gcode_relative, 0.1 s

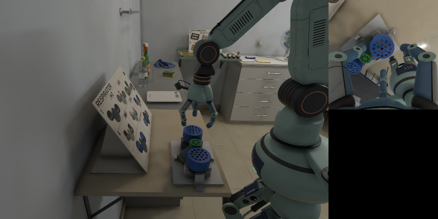R 327 71 136, 1 0 -100, -78 -62 -1, 87, tips 0 -52 147, 45 25 146, -44 25 146. Base. Camera 322 717 499, 18 -87 -46, -98 -21 3

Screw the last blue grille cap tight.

G91 G1 X-11.4 Y-2.6 Z16.3 A0.0 B0.0 C0.0 S91.0
